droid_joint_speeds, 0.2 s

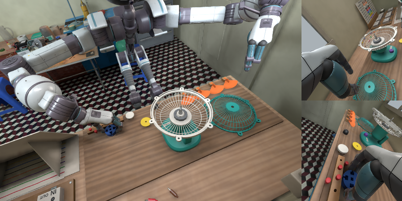R joints 128 72 -94 108 116 -59 -47, 667 -309 834, 0 0 -100, 26 96 0, 54, tips 21 19 153, 33 93 155, 9 94 155. L joints 117 64 -54 99 99 -71 -11, 778 320 1061, 12 -12 -98, -69 70 -17, 19, tips 21 -31 153, 22 -86 155, 9 -54 93. Torso joints 271. Base. Camera 1143 -180 1454, -67 14 -73, 35 93 -13

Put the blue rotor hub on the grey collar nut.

[0.00, 0.00, 0.00, 0.00, 0.00, 0.00, 0.00, 0.69, 0.002, 0.042, -0.001, 0.000, -0.022, -0.005, 0.000, -0.013, 0.000, 0.00, 0.00, 0.00, 0.00, 0.00, 0.00, 0.00, 0.84, 0.000, 0.000, 0.000, 0.000, 0.000, 0.000, 0.000, 0.000, 0.000, 0.000, 0.000, 0.000, 0.00]
